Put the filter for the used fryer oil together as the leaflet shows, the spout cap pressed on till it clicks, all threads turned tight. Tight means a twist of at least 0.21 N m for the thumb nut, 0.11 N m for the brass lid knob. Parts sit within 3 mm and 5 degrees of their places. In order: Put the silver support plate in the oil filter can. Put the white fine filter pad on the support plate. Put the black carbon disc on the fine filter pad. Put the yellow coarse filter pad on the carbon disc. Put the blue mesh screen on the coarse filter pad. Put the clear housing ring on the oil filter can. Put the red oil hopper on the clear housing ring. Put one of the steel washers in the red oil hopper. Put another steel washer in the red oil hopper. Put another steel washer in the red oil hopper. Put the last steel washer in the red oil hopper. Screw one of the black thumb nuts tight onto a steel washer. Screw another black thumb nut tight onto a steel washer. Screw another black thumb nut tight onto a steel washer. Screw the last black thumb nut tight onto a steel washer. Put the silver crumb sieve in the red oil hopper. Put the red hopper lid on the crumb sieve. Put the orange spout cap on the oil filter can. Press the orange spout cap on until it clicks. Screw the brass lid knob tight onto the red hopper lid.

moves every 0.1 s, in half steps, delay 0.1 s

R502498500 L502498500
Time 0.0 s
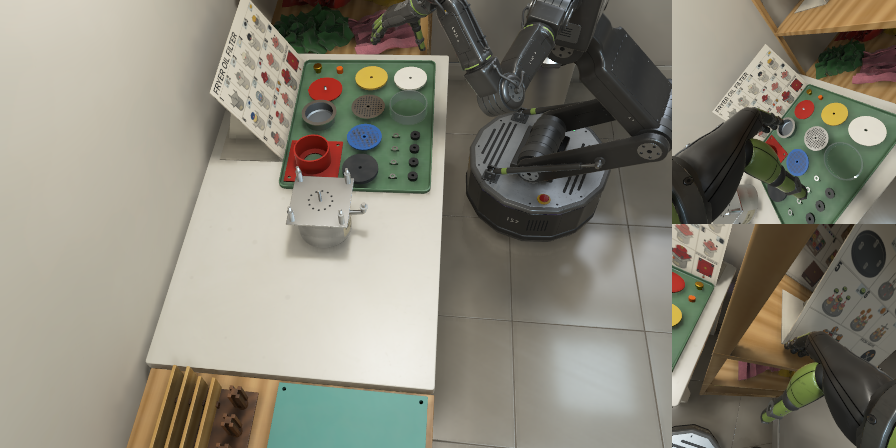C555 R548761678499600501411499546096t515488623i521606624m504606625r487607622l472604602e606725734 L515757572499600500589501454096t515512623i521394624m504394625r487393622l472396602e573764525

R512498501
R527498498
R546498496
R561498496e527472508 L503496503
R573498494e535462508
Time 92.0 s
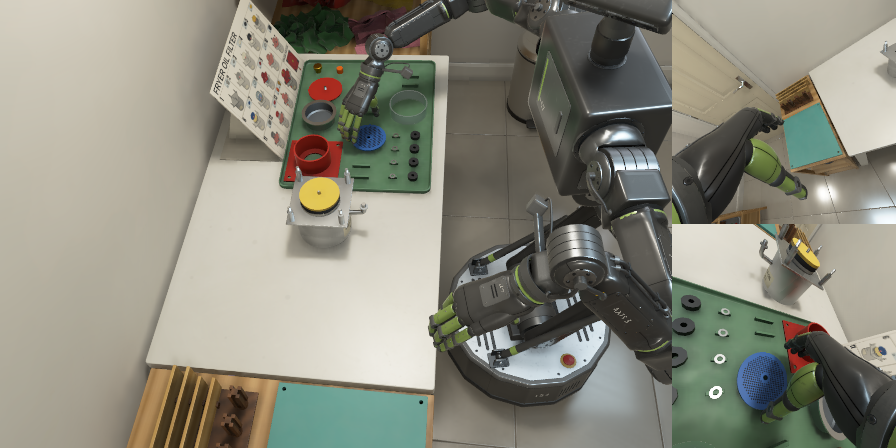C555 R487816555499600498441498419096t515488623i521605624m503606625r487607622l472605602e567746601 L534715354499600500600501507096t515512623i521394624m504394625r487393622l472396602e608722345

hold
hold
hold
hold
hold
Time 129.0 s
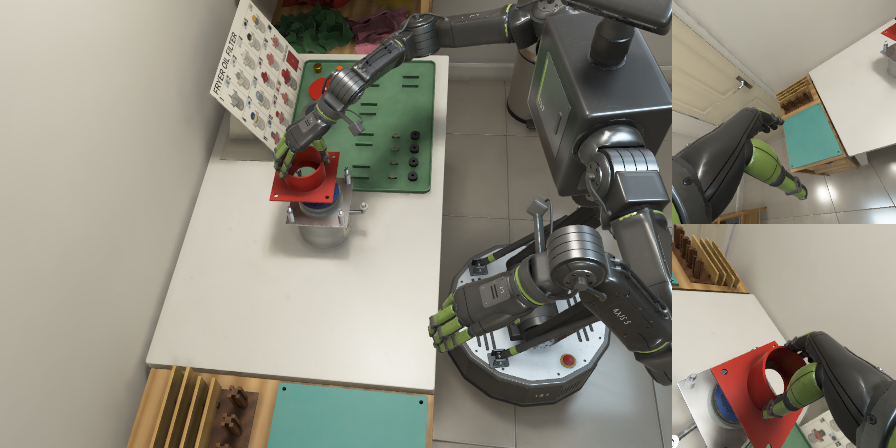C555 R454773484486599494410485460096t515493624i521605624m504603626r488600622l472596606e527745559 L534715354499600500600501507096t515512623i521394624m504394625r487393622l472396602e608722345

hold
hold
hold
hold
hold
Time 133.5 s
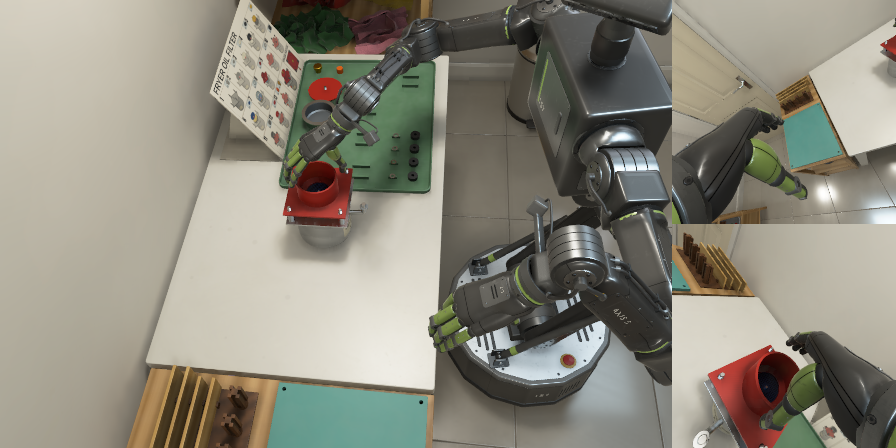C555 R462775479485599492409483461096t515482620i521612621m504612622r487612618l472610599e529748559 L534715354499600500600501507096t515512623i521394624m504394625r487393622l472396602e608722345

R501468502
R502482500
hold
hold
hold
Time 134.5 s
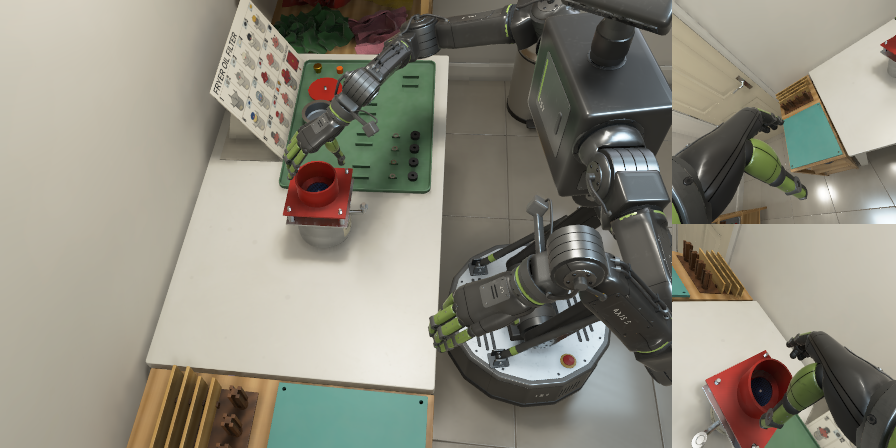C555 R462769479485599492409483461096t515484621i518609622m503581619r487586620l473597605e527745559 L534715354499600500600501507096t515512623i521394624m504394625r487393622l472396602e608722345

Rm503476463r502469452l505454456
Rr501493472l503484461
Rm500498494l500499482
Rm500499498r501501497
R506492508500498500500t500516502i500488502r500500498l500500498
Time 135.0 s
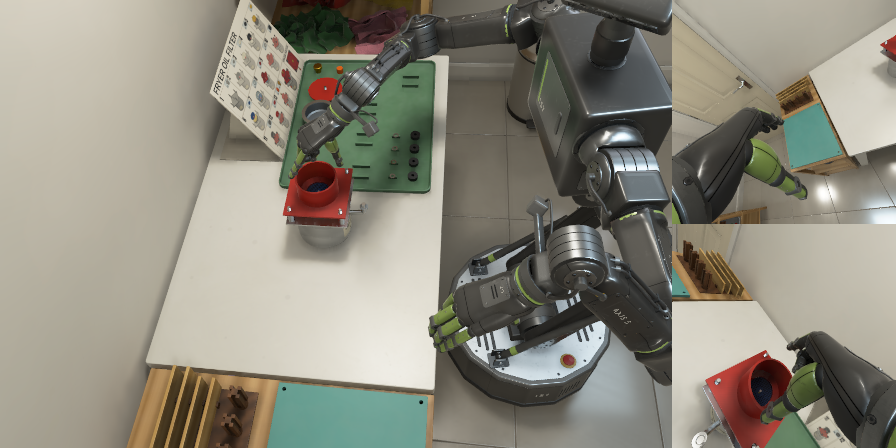C555 R462769479485599492409483461073t515487623i515606624m506544575r490540568l478539561e527745559 L534715354499600500600501507096t515512623i521394624m504394625r487393622l472396602e608722345

R513482513500496498500t500517501m500500499r500500499
R527486527500492498500t500514499i500487501e509488533
R545504543500488498500t500508493i500489491
R562528560501484496500t501510487i500489488
R576548571503480495500t501510484i501489483
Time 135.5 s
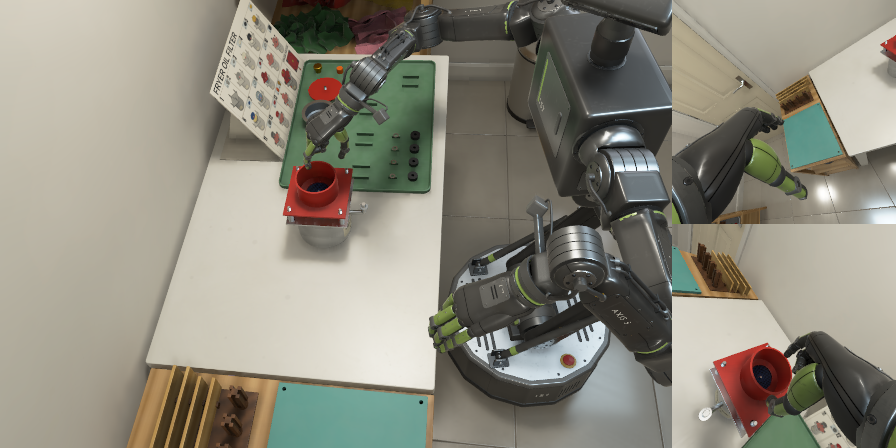C555 R469769486487599491412485455043t515507621i515586621m506544574r490540566l478539560e530744566 L534715354499600500600501507096t515512623i521394624m504394625r487393622l472396602e608722345

R581558576503478495500t501511488i501490489
R585562577506478493500t501512493i501489494
R581568574506478493500t501510498i501491499
R578576571504478493500t500503499i501497499r500500499l501500499
R571586566503478495500i500497500r500500499l501500500
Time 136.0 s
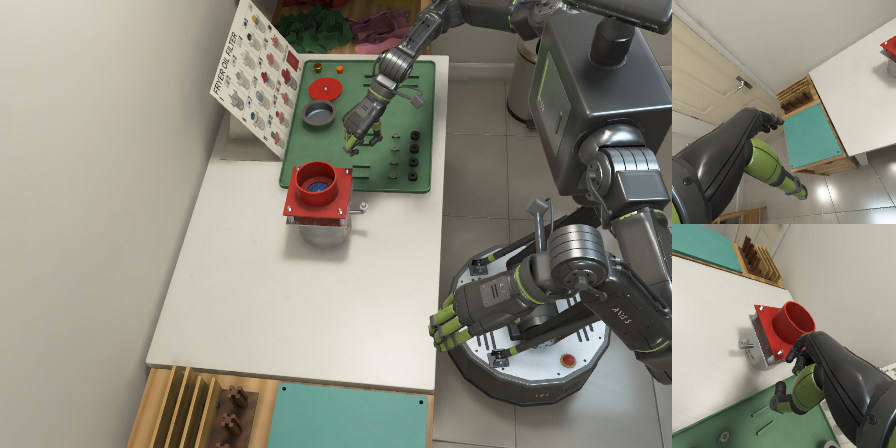C555 R491787506494600494422492437018t517524606i517570608m506544574r490540566l478539560e549747589 L534715354499600500600501507096t515512623i521394624m504394625r487393622l472396602e608722345

R563596558505476495500t500499500r500501500
R551604547505478495500r500500501
R535606535505480495500t500503500i500497499r500500499e522508509
R522594521505482497500t500508498i501492497m500500497r500500497l500500498e507512497
R512574511504486499500t500502500i500498500m499500500r500500499l500501500
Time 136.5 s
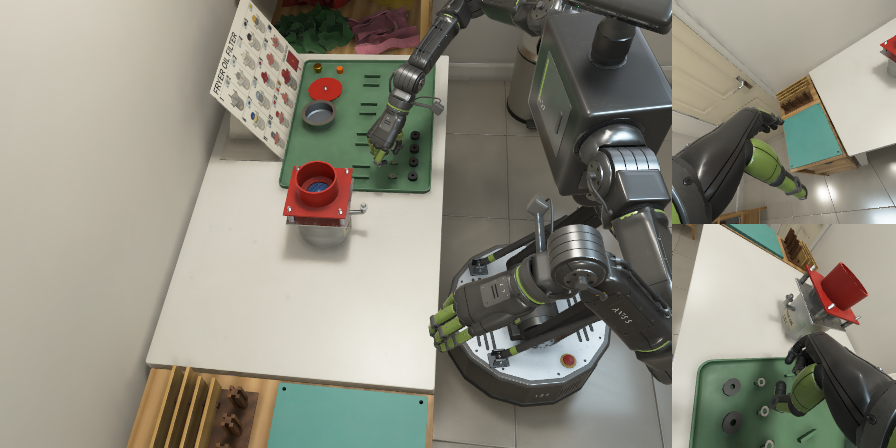C555 R504814519499600498437498423016t517525606i517567607m506544574r490540566l479539560e563747599 L534715354499600500600501507096t515512623i521394624m504394625r487393622l472396602e608722345

R505550505502492499500i499502501m500500501r500500501
R503526503i499505502l500500501
R502506500500498500500
R502500500
hold
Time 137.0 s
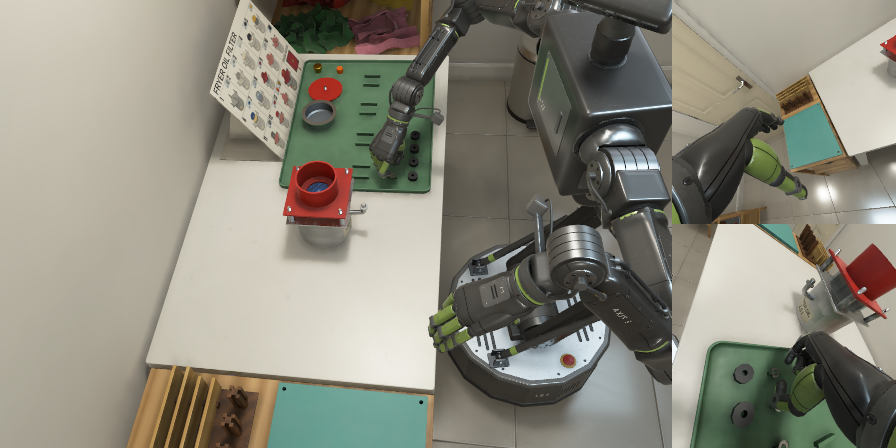C555 R505824520500600500441500419015t517526606i517568608m506544574r490540566l479539560e563751597 L534715354499600500600501507096t515512623i521394624m504394625r487393622l472396602e608722345

hold
hold
hold
hold
hold
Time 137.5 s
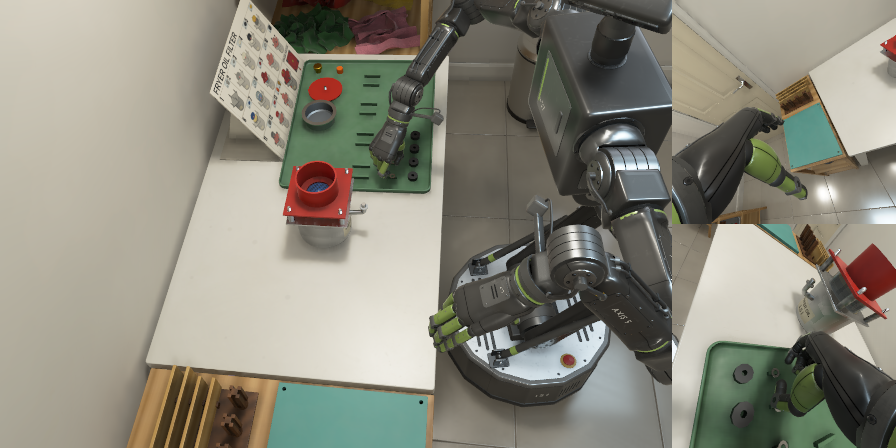C555 R505824520500600500441500419015t517526606i517568608m506544574r490540566l478539560e563751597 L534715354499600500600501507096t515512623i521394624m504394625r487393622l472396602e608722345

hold
R501500502
hold
hold
R501510496
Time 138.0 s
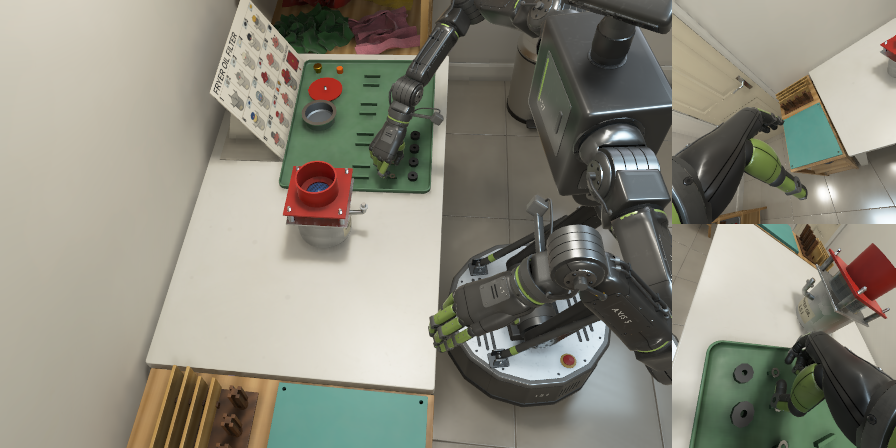C555 R505824520500600500441500419015t517526606i517568608m506544574r490540566l478539560e563751597 L534715354499600500600501507096t515512623i521394624m504394625r487393622l472396602e608722345

R500522492
R499526494
R500522498
R502512500
hold
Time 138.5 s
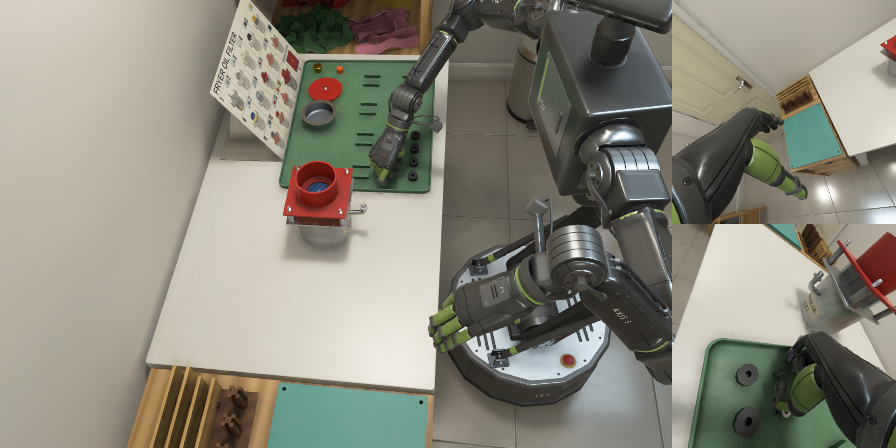C555 R505829518500600500441500419015t517526606i517568608m506544574r490540566l478539560e562754595 L534715354499600500600501507096t515512623i521394624m504394625r487393622l472396602e608722345

hold
Rt501505500i501495500
hold
Rt500504500i500495500
Rt500502500i500495500
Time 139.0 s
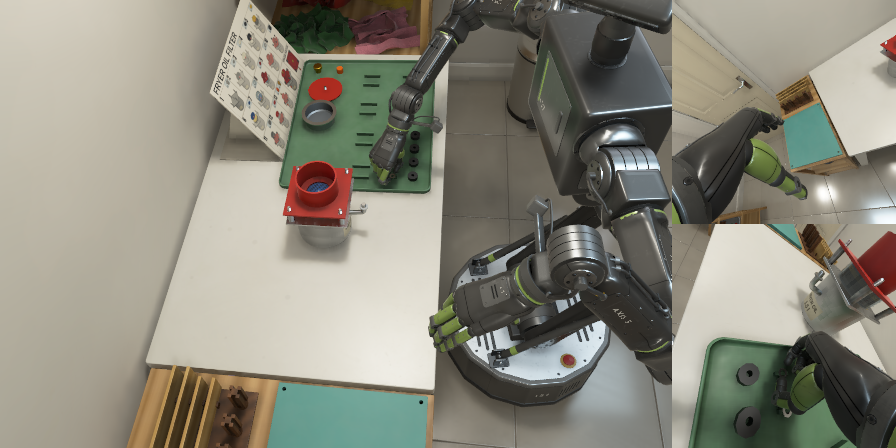C555 R505830518500600500441500419009t518530606i518564608m506544574r490540566l478539560e562754595 L534715354499600500600501507096t515512623i521394624m504394625r487393622l472396602e608722345

Ri501495500
Rt500502500i501495500
Rt500503500i501495500
Rt500504500i500495500
Rt500501500i500499500
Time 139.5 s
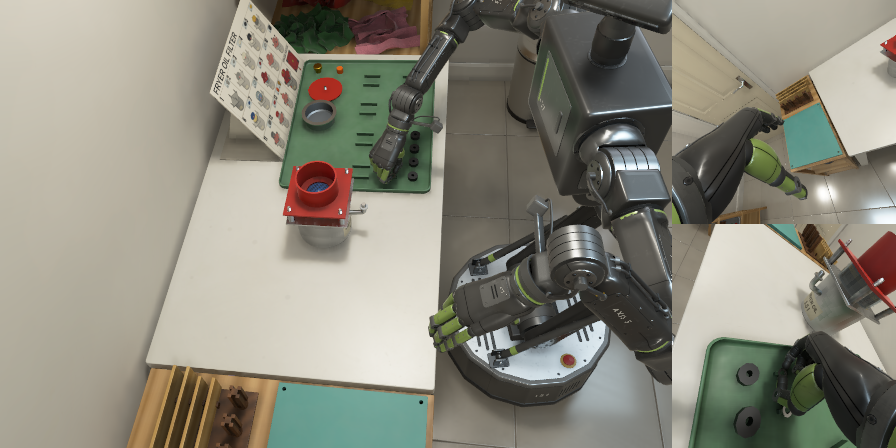C555 R505830518500600500441500419003t518532607i519558609m506544574r490540566l478539560e562754595 L534715354499600500600501507096t515512623i521394624m504394625r487393622l472396602e608722345

Rt500501498i500497498m500500499r500500499l500500499
Rm500500497r500500497l501500498
Rt501503498i501496498l501500497
Rt500503499m500500497r500500497
Rm500500497r500501498l500501498
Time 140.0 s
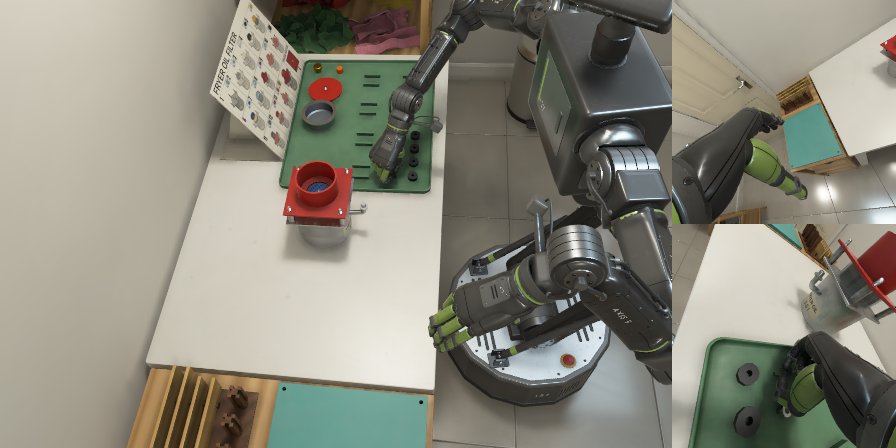C555 R505830518500600500441500419003t518533606i519558609m506544572r490540563l479539557e562754595 L534715354499600500600501507096t515512623i521394624m504394625r487393622l472396602e608722345

Rm500500497r500501498
hold
hold
R500500500
hold
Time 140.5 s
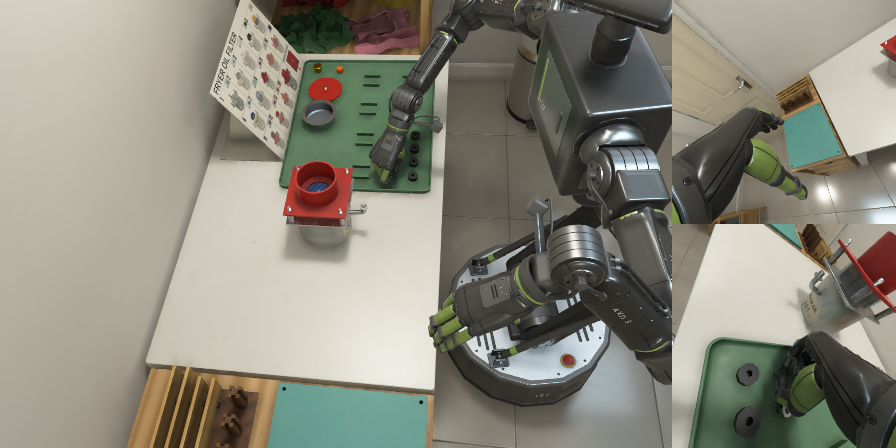C555 R505829518500600500441500419003t518533607i519558609m506544568r490541561l479540556e562754595 L534715354499600500600501507096t515512623i521394624m504394625r487393622l472396602e608722345

R500500502
hold
hold
hold
R501484502i500496498l500500499
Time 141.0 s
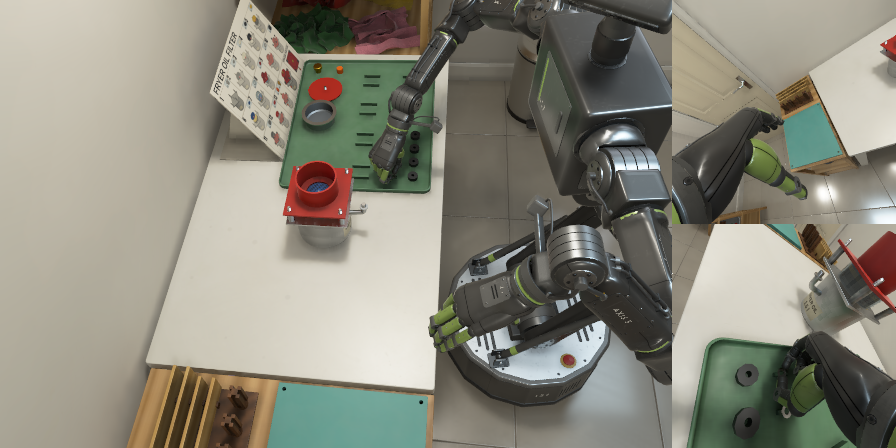C555 R505830518500600500441500419003t518533607i519558609m506544568r490541561l479540556e562754594 L534715354499600500600501507096t515512623i521394624m504394625r487393622l472396602e608722345

R501466502500502500500t500502499
R498442500500504500500m500500501
R495424497500506500500i501497499r500500501l501500501
R484406496500508500500
R475394492500508500500m500500501
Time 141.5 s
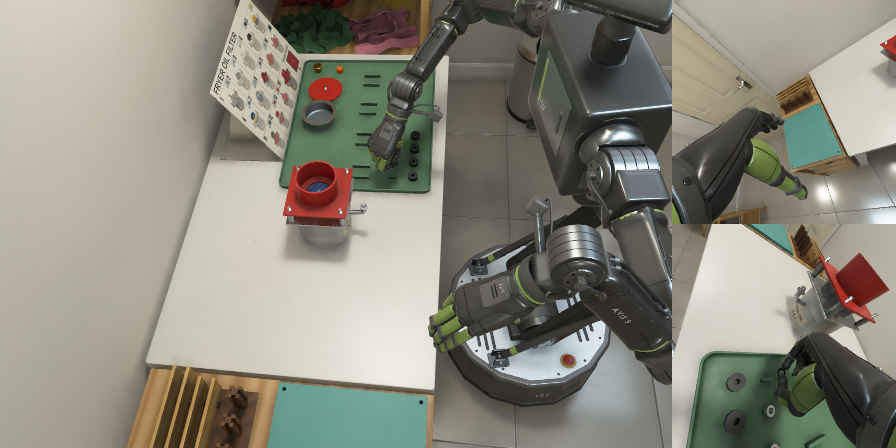C555 R504816518500600500438500421003t518533607i519557609m507544569r490541561l479540556e562750597 L534715354499600500600501507096t515512623i521394624m504394625r487393622l472396602e608722345

R456392488500510500500t500501499r500500501
R438398484500510500500m500500501
R419412477500510500500l500500501e438482465
R404428472500510500500
R395446467500510500500m500500501
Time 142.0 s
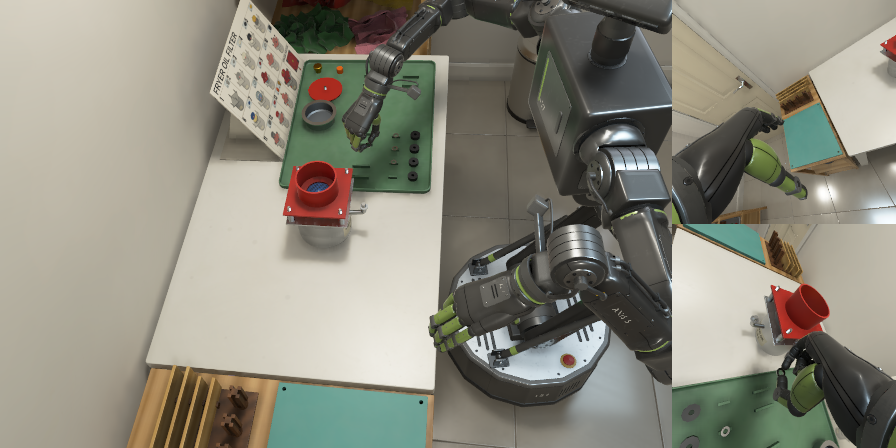C555 R487789513500600500431500427003t518533607i519557609m507544570r490541563l479540557e552744593 L534715354499600500600501507096t515512623i521394624m504394625r487393622l472396602e608722345

R389460466500512500500
R387470466500512502500
R386474467500510502500
R392486471500510502500
R407500474500510502500
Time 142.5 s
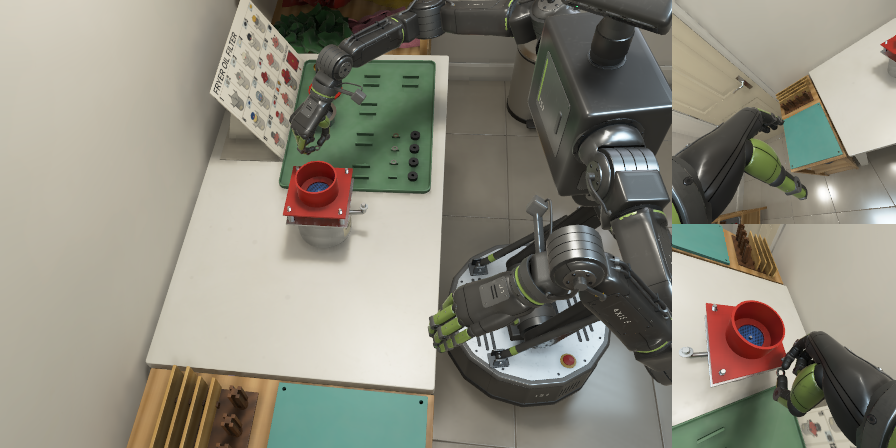C555 R456780503501600500425501434003t518533607i519557609m507544571r490541563l479540557e532741572 L534715354499600500600501507096t515512623i521394624m504394625r487393622l472396602e608722345

R436518483
R465532492501504504500
R487530501e493504484
R499516504
R501504504
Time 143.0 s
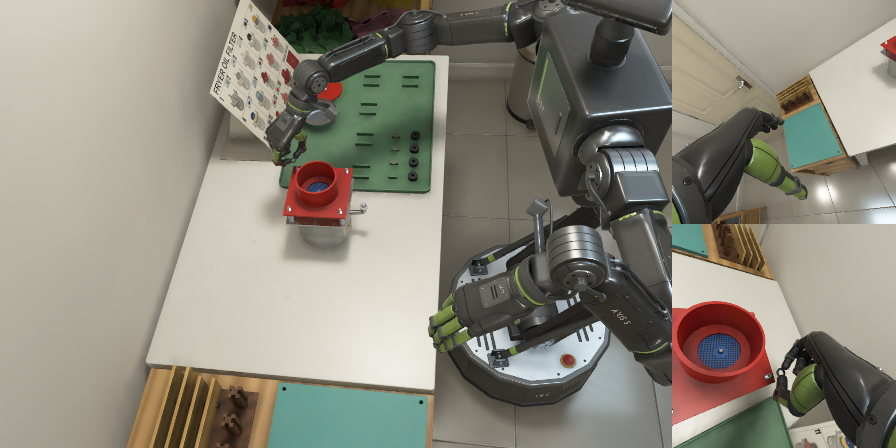C555 R444785499500600500422500438003t518533607i519557609m507544571r490541563l479540557e525741557 L534715354499600500600501507096t515512623i521394624m504394625r487393622l472396602e608722345

R502502500
hold
hold
hold
hold
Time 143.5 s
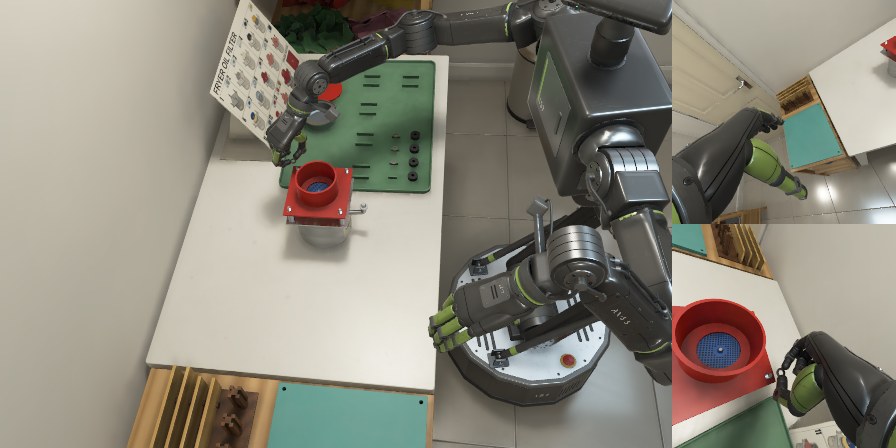C555 R444786499500600500422500438003t518533607i519557609m507544571r490541563l479540557e525741558 L534715354499600500600501507096t515512623i521394624m504394625r487393622l472396602e608722345

hold
R503498503
hold
R503498503
hold
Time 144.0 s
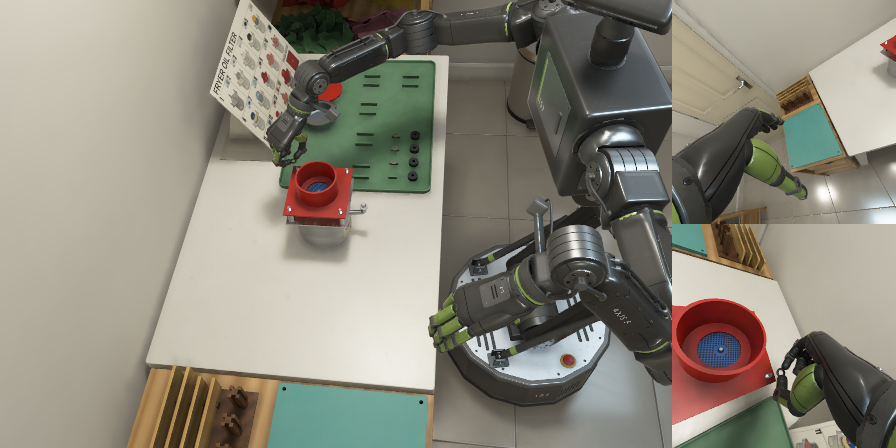C555 R444786499500600500422500438003t518533607i519557609m507544571r490541563l479540557e526741558 L534715354499600500600501507096t515512623i521394624m504394625r487393622l472396602e608722345

hold
hold
hold
hold
hold
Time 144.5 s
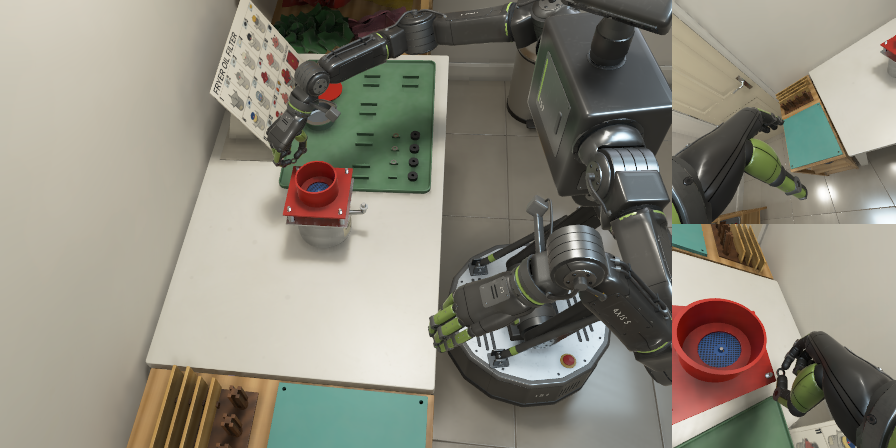C555 R444786499500600500422500438003t518533607i519557609m507544571r490541563l479540557e526741558 L534715354499600500600501507096t515512623i521394624m504394625r487393622l472396602e608722345

hold
R506504501
R509508498
R509510498
R509508498
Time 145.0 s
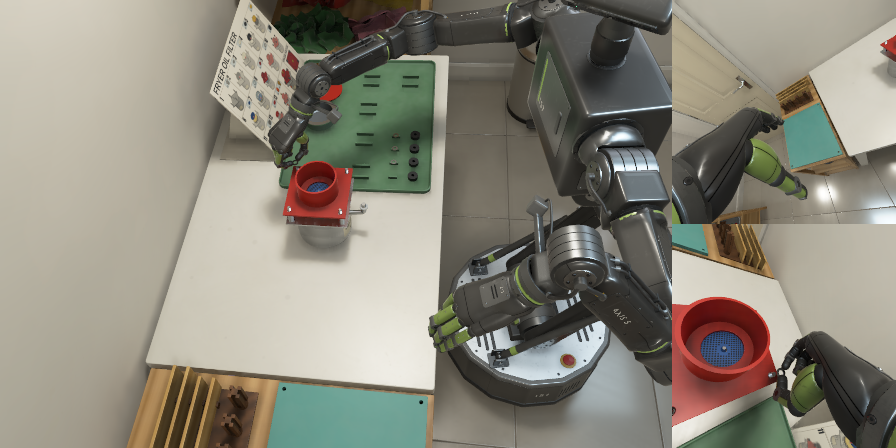C555 R445787499500600500422500438003t518533607i519557609m507544571r490541563l479540557e526742558 L534715354499600500600501507096t515512623i521394624m504394625r487393622l472396602e608722345

R506508499
R504506501
R501504502
R501504502
hold
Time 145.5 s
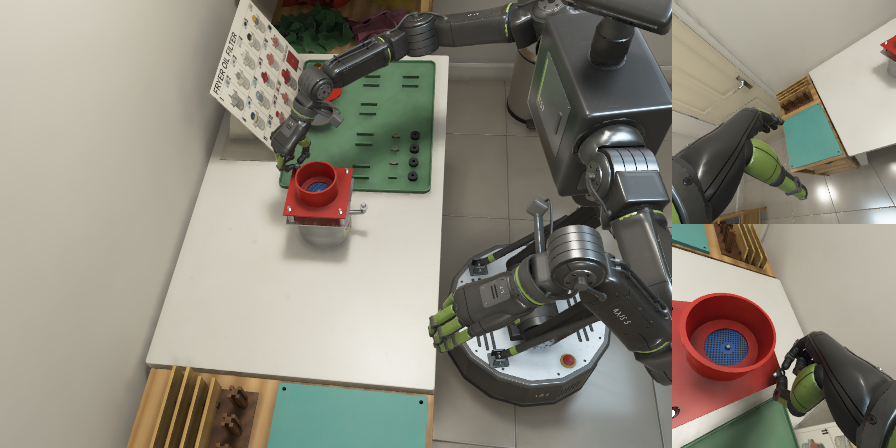C555 R445789499500600500422500438003t518533607i519557609m507544571r490541563l479540557e526743558 L534715354499600500600501507096t515512623i521394624m504394625r487393622l472396602e608722345

R502502500
R502502500
R503504503i500498499
Ri500499500
Rt500499500i500501500
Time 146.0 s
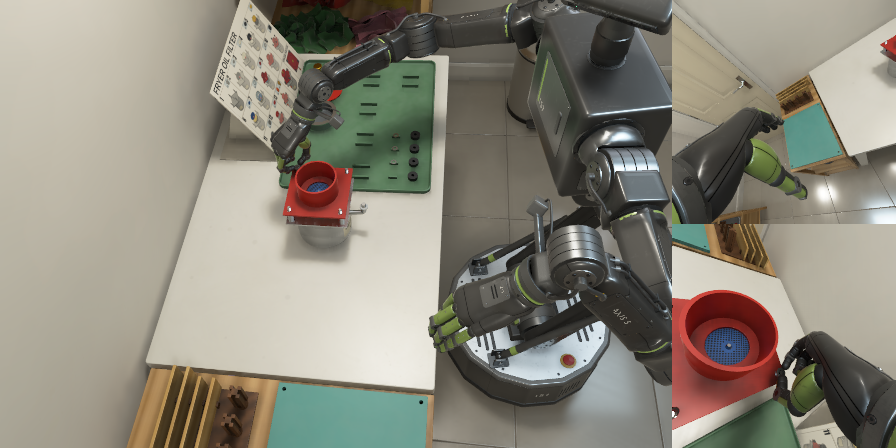C555 R446791499500600500422500438003t518533607i519557609m507544571r490541563l479540557e527744558 L534715354499600500600501507096t515512623i521394624m504394625r487393622l472396602e608722345

Rt500496501i500503500
Rt500494500i500506499
Rt500496499i499508499m500500501r500500502l500500501
Rt500499499m500500502
Ri499503500m500500503r500500502l500500502
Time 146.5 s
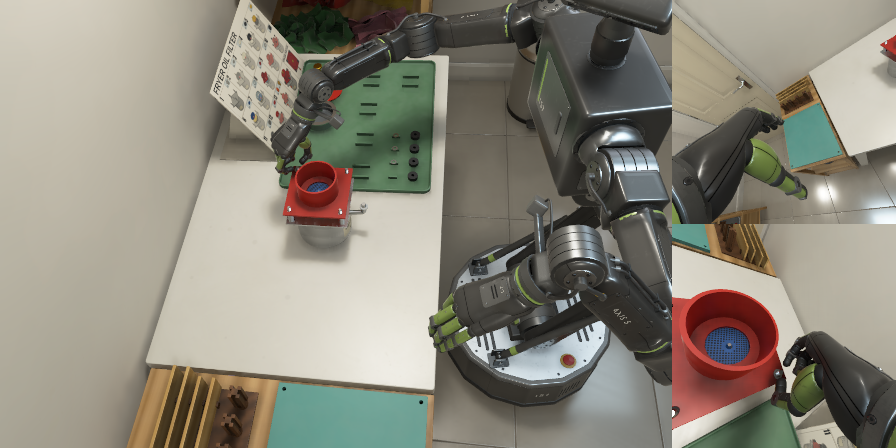C555 R446791499500600500422500438011t518528606i518564608m507544572r490541564l479540557e527744558 L534715354499600500600501507096t515512623i521394624m504394625r487393622l472396602e608722345

Rr500500502
Rl500499501
hold
hold
R502484500
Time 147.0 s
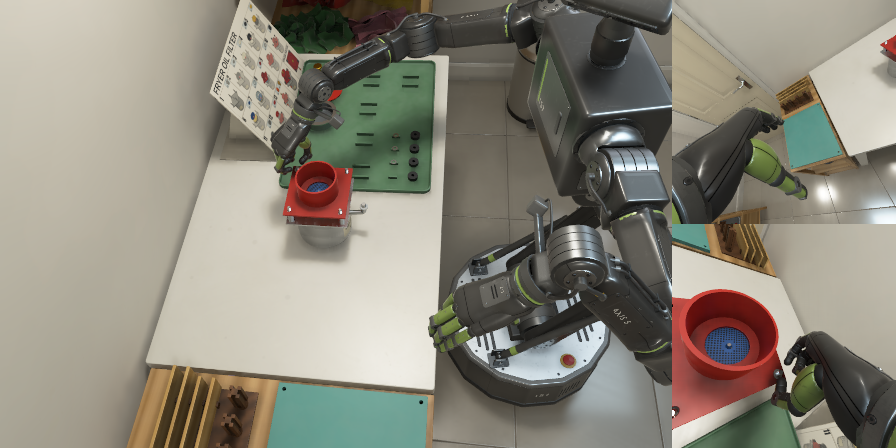C555 R446791499500600500422500438012t518528606i518566608m507544574r490541566l478539559e527744558 L534715354499600500600501507096t515512623i521394624m504394625r487393622l472396602e608722345

R505468503t499497500i499502500
R522460513500498500500
R541466526500494500500
R567488538498492500500
R587510549499492498500
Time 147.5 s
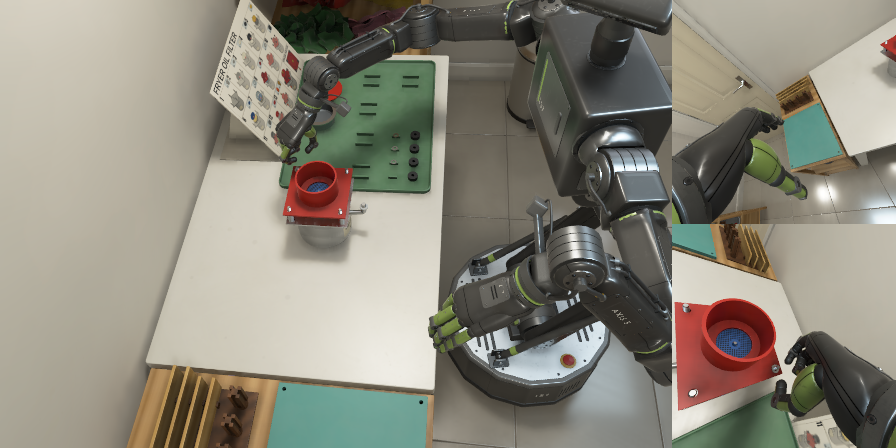C555 R452784502499600500424499436015t517526606i517568608m507544574r490541566l478539559e528742564 L534715354499600500600501507096t515512623i521394624m504394625r487393622l472396602e608722345

R598526556500490498500
R602530556500488500500e566504585
R602534555500488500500
R602536555500490498500
R600542556499490498500
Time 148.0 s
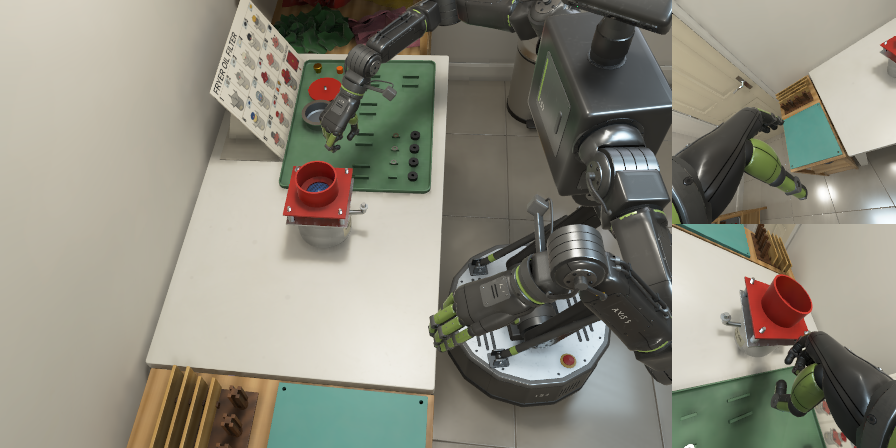C555 R478792517499600500430500429015t517525606i517568608m507544574r490541566l478539559e546744588 L534715354499600500600501507096t515512623i521394624m504394625r487393622l472396602e608722345

R596550553499490498500
R589562549500488498500
R580572545500488500500
R560580534498490500500
R542580522500492498500
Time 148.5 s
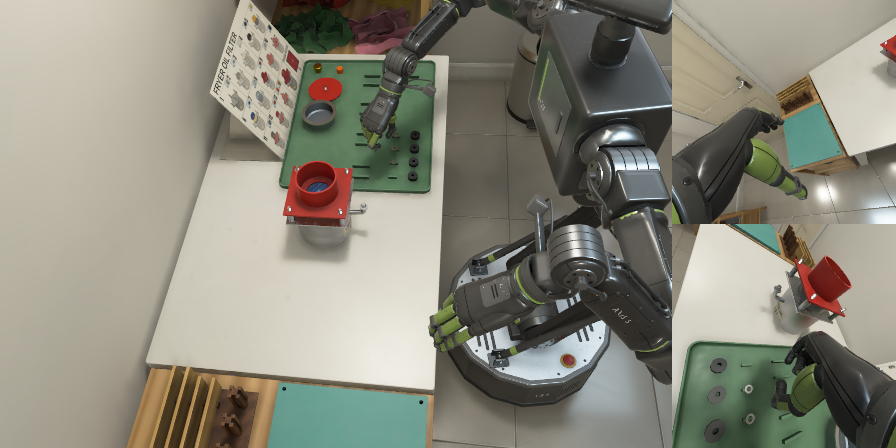C555 R502808530499600500437500422015t517525606i517568608m507544574r490541566l478539559e566742602 L534715354499600500600501507096t515512623i521394624m504394625r487393622l472396602e608722345

R525570514500494498500
R513554507500496500500
R505532503
R502514500500498500500
hold
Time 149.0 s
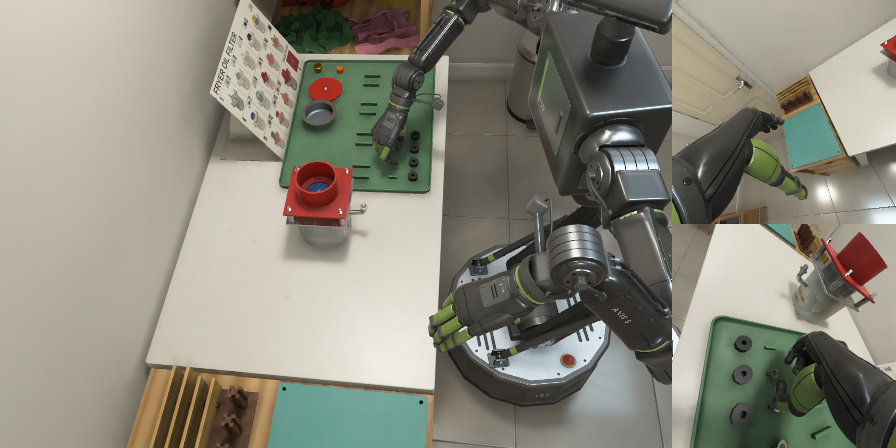C555 R506823532500600500441500419015t517525606i517568608m507544574r490541566l478539559e569746602 L534715354499600500600501507096t515512623i521394624m504394625r487393622l472396602e608722345

R500500500
R501500502
R501500502
hold
hold
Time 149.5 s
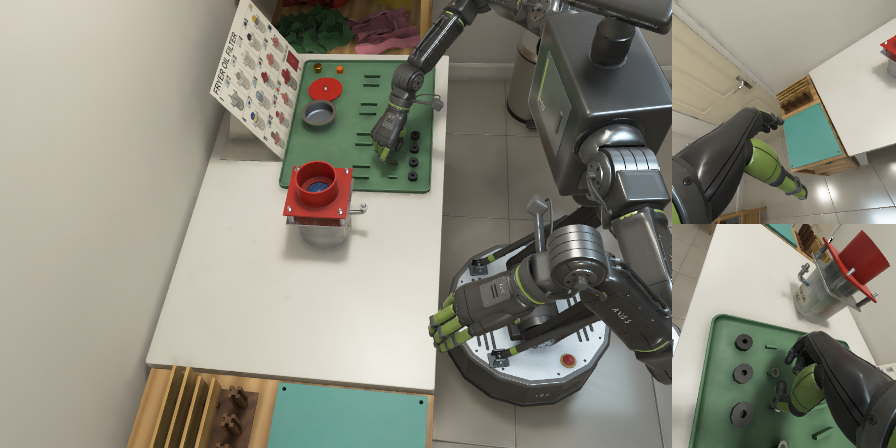C555 R506824532500600500441500419015t517525606i517568608m507544574r490541566l478539559e569746602 L534715354499600500600501507096t515512623i521394624m504394625r487393622l472396602e608722345

hold
hold
R500498500
hold
R500498500
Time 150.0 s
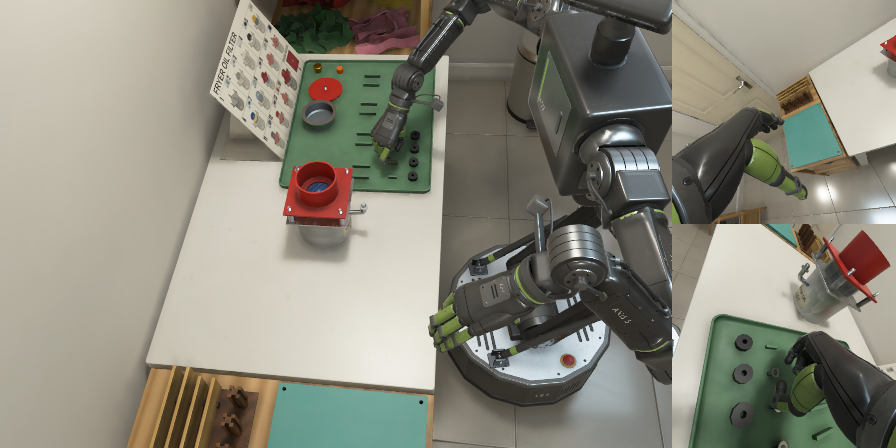C555 R506824532500600500441500419015t517525606i517568608m507544574r490541566l478539559e569746602 L534715354499600500600501507096t515512623i521394624m504394625r487393622l472396602e608722345

hold
hold
hold
hold
hold
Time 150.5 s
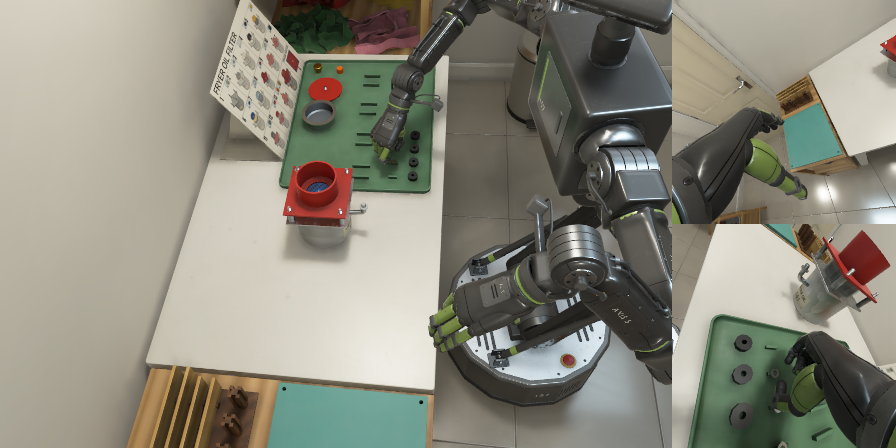C555 R506824532500600500441500419015t517525606i517568608m507544574r490541566l478539559e568746602 L534715354499600500600501507096t515512623i521394624m504394625r487393622l472396602e608722345

hold
hold
R502512499
R501524494
R501526494
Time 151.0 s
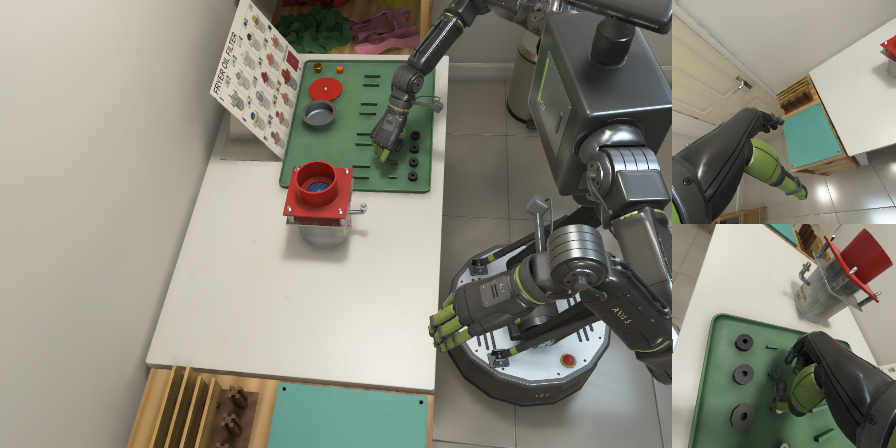C555 R506826532500600500441500419015t517525606i517568608m507544574r490541566l478539559e568747601 L534715354499600500600501507096t515512623i521394624m504394625r487393622l472396602e608722345

R500520498
R502510500
R502502500
hold
Rt501505500i501494500
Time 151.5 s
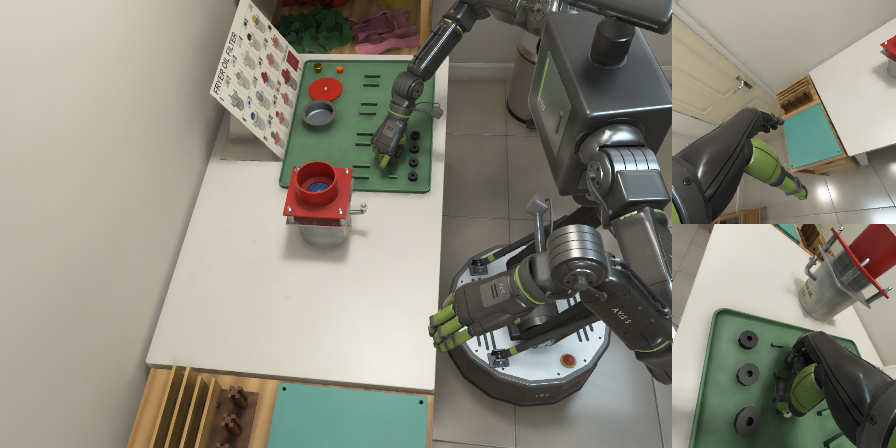C555 R506830531500600500441500419015t517525606i517568608m507544574r490541566l478539559e568750600 L534715354499600500600501507096t515512623i521394624m504394625r487393622l472396602e608722345

hold
Ri501494500
Rt500502500i501494500
Ri501494500
Rt500502500i501494500
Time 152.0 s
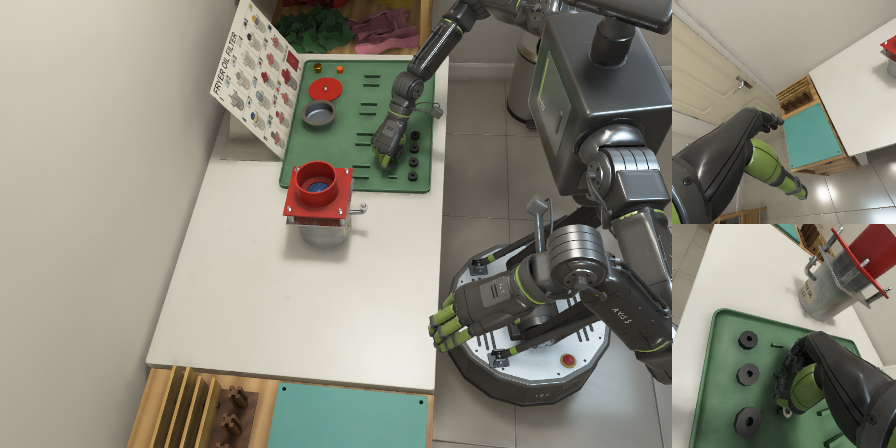C555 R506830531500600500441500419006t518531607i518560608m507544574r490541566l478539559e568750600 L534715354499600500600501507096t515512623i521394624m504394625r487393622l472396602e608722345

Rt500503500i500494500
Rt500504500i500494499
Rt500502499i500498498m500500499r500500499
Rt501502498i501498497m500500497r500500497l501500498
hold
